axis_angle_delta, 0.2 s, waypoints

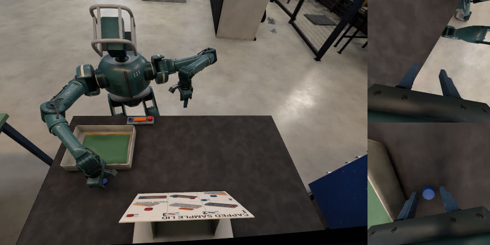R 605 -216 22, 0 -1 -100, 97 -25 0, 50. L 309 289 122, 0 -1 -100, -100 0 0, 50. Base. Camera 979 8 863, -56 25 -79, 33 94 6

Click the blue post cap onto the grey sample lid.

right position: 0.0 0.0 -0.5; rotation: 0.22 -0.91 -0.36 0.1
